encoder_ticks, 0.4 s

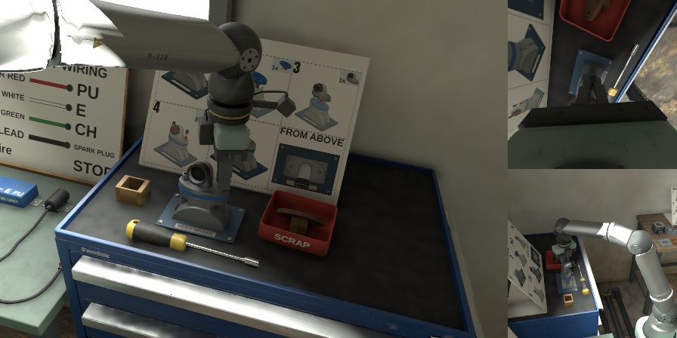R joints 25 20 -15 83 5 78 26, 462 -309 100, 0 0 -100, -92 -40 0, 10. Torso joints 431. Camera -94 -447 522, 81 13 -57, 23 -97 11
2335,2279,1878,2992,2108,2931,2344,10,431

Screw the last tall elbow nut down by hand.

2282,2285,1804,2994,2137,2931,2830,25,432
